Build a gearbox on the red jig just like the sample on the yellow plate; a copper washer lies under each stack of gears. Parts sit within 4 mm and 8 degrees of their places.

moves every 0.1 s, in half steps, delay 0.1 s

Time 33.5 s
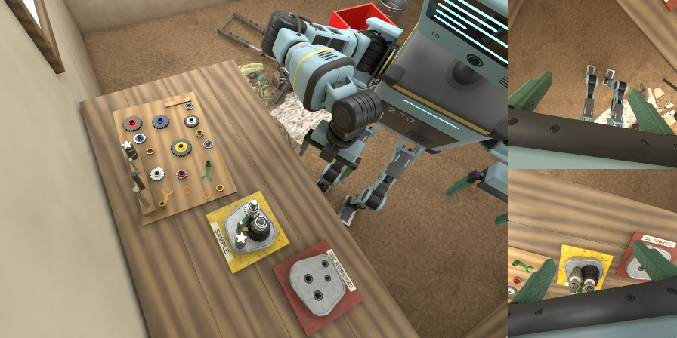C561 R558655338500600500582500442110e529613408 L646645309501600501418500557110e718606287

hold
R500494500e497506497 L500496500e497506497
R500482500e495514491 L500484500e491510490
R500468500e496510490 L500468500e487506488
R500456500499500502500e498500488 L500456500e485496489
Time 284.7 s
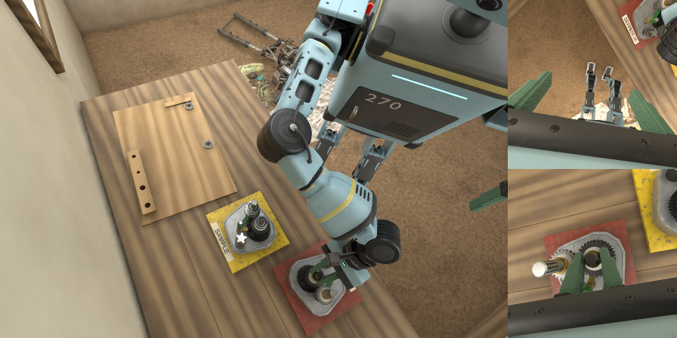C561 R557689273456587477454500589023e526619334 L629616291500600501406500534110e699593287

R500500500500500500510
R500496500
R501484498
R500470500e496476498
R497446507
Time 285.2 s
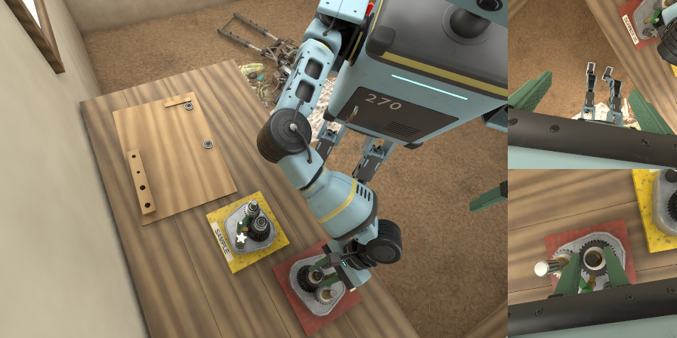C561 R557686272456587477454500589033e526617334 L630616291500600501406500534110e699593287

R491430516500502500500
R479438541500506500500
R466458568500510500500
R457482584500514500500
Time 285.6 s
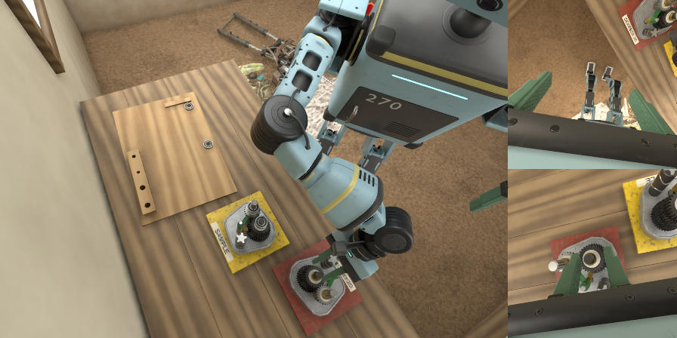C561 R555674277455586477455500589033e520610336 L630616291500600501406500534110e699593287

R452500591502518501500
R451514594502520501500
R451520594502520501500e442506546
R449524594503520499500
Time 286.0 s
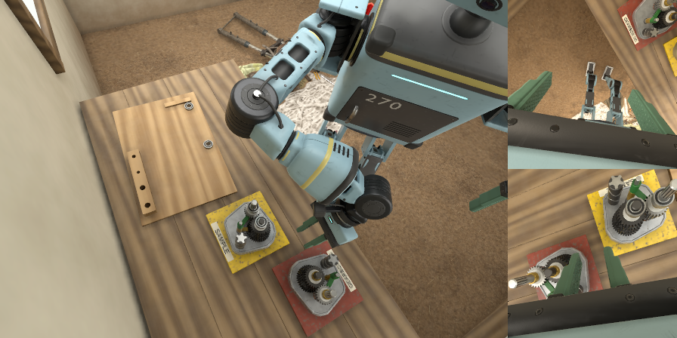C561 R545673297453586483466501594033e506610345 L629616291500600501406500534110e699593287

R447526593502522501520
R448526591502524501500
R447526588500524500500
R444526589500524500500e450510568
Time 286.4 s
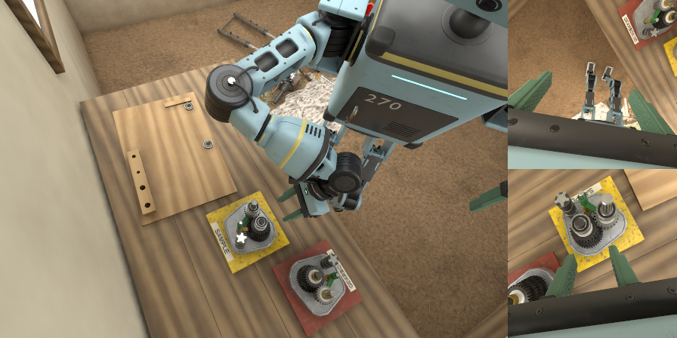C561 R534678317451587491482500598053e495613357 L629616291500600501406500534110e699593287

R442526589502524501500e453506572
R443524587502522501500
R441524586503522499500
R438524583500524500500
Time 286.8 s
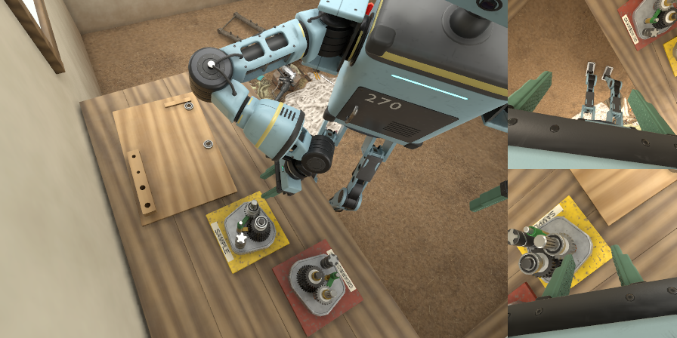C561 R521684336450586499499500600053e484615373 L630616291500600501406500534110e699593287

R438524583500524500500
R437524580502522501500e473494597
R436524578502520501500
R434524577500520500500
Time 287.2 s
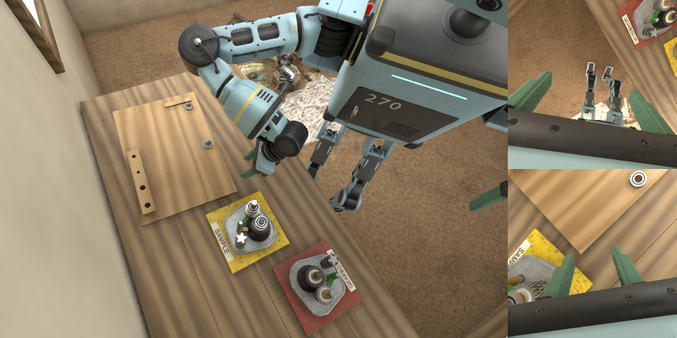C561 R507689355451587509517500599053e477616395 L629616291500600501406500534110e699593287

R433524579500518500500
R432526576500518500500
R433528574500516500500
R432528572500512500500
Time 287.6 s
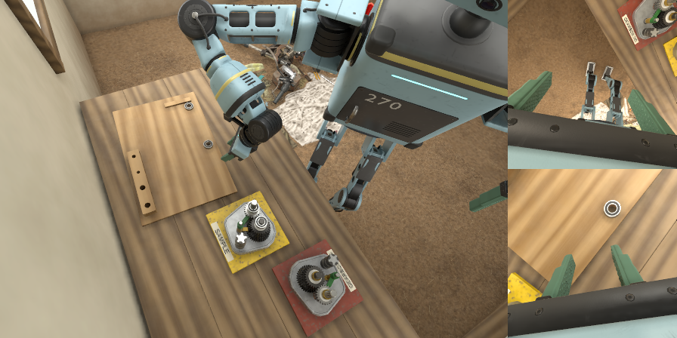C561 R492695372453587516531500595053e476615419 L629616291500600501406500534110e699593287

R436530567500510500500
R447534556
R459534542
R475528524
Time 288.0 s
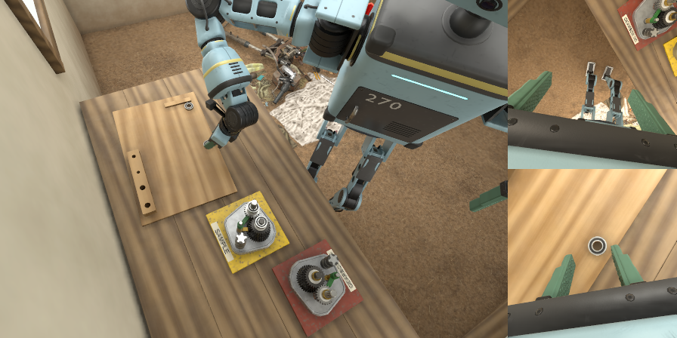C561 R478703388454587519538500592053e480612437 L629616291500600501406500534110e699593287

R489522511499500502500
R498512504
hold
hold
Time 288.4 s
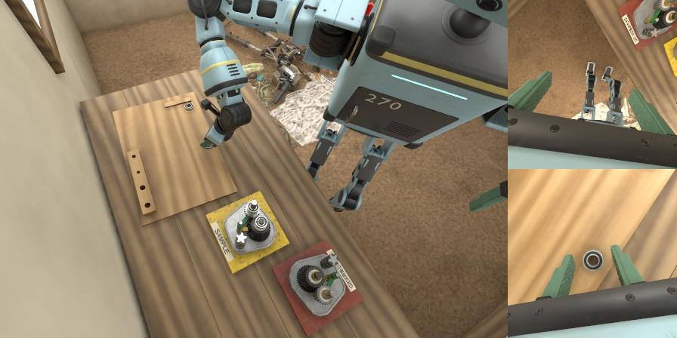C561 R475706390454586519538500592053e480612437 L630616291500600501406500534110e699593287

R499506497
R500514494
R502522494
R501528498
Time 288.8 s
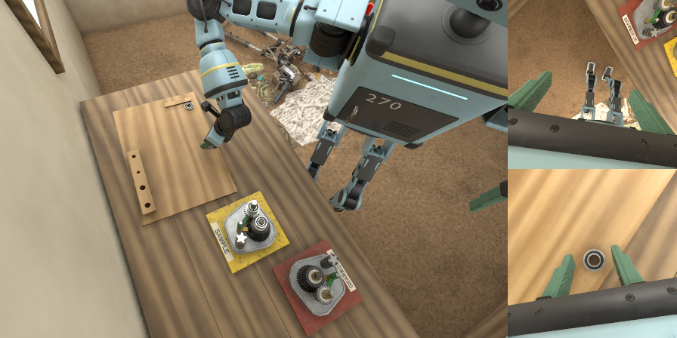C561 R475709389454586519538500592053e479613434 L630616291500600501406500534110e699593287

R500522500
R500514500
R500506500
hold
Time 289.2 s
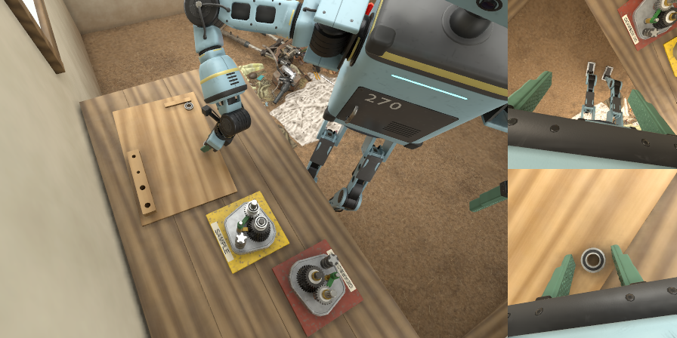C561 R475713389453586519538500592053e478614432 L629616291500600501406500534110e699593287

R501500498500500500460
R500500500500500500460
R500500500500500500460
R500500500500500500462
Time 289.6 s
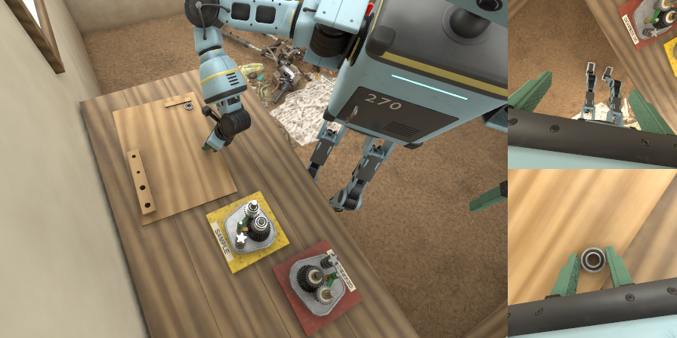C561 R475713389453586519538500592035e478614432 L629616291500600501406500534110e699593287

hold
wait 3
R503486499
R509470493
R529458477500498500500
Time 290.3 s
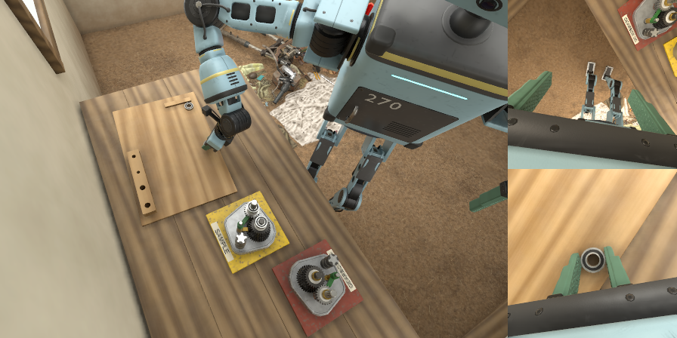C561 R476712389454586519538500592034e479614432 L629616291500600501406500534110e699593287

R552454458500494500500
R566456445500490500500
R573462437502488501500
R577468434502486501500
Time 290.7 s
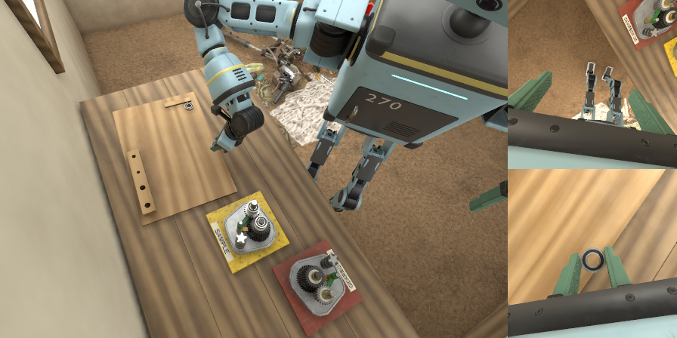C561 R488701379453587516533500594034e477616423 L630616291500600501406500534110e699593287

R577472432501484498500e493516400
R576474430501482498500e499512392
R573474428500480500500e508512391
R573474426500480500500e517512390
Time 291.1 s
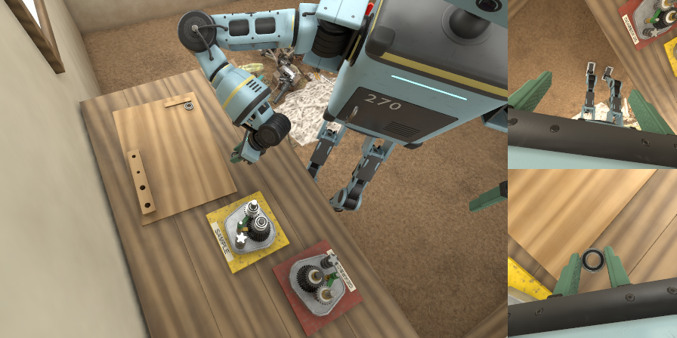C561 R503695366451587511522500598034e476618406 L629616291501600501406500534110e699593287

R571476425500480500500e525510391
R569476422500480500500e530506395
R567474420500478500500e536502400
R564474418500478500500e540498406
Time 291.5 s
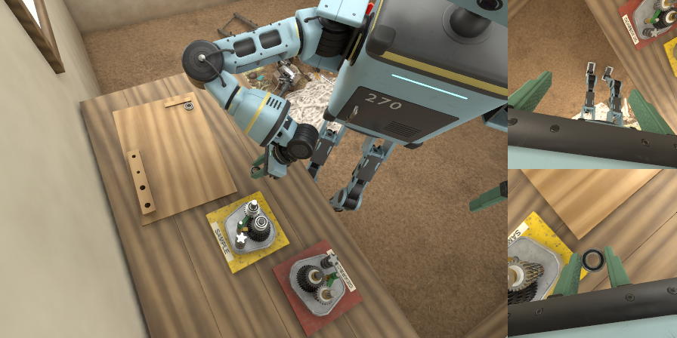C561 R520689347450586503504500600034e483621376 L629616291501600501406500534110e699593287

R563474415498478499500e544492414
R559474414498478499500e547490422
R558474411500478500500e548486429
R554476410500478500500e551486434
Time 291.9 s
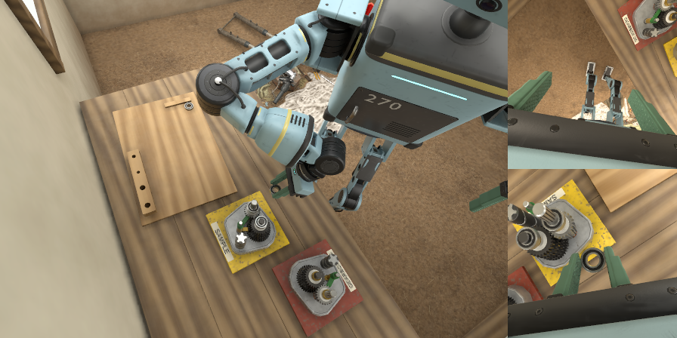C561 R534683328450586494488500599034e494619359 L629615291501600501406500534110e699593287

R551474406498478499500e550482441
R549474406498478499500
R547472405498480499500
R543474405500482500500
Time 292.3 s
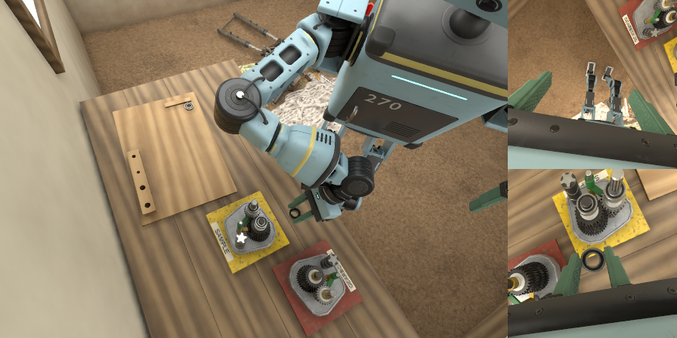C561 R544678310452586487473500596034e502616349 L629616291501600501406500534110e699593287

R541476404500482500500
R540478402498482499500
R538478401498484499500
R534480401498486499500
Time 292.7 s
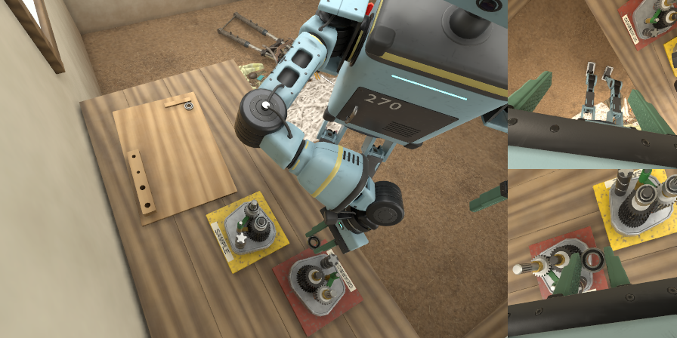C561 R553673288454587481461499592033e515613339 L630616291501600501406500534110e699593287

R533484403498490499500
R528494414
R521504433497498501500
R511512457
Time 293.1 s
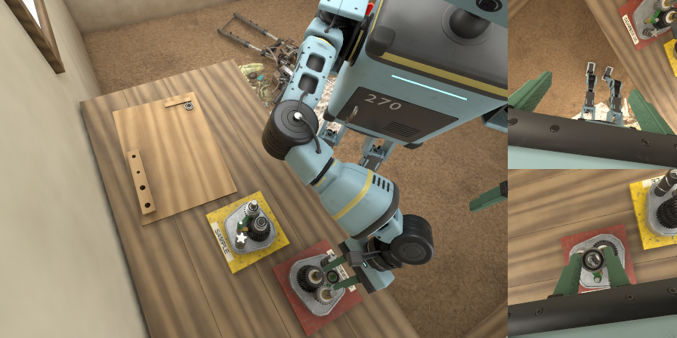C561 R561670268456587478454499589033e529611332 L630616291501600501406500534110e699593287

R504514480
R499510493
R499504497
hold
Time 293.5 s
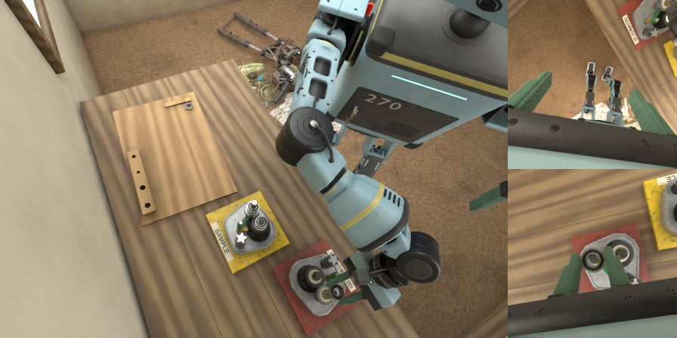C561 R562672262455587477454500589033e535613330 L629616291501600501406500534110e699593287

hold
R500504500
R498510499
R498516499
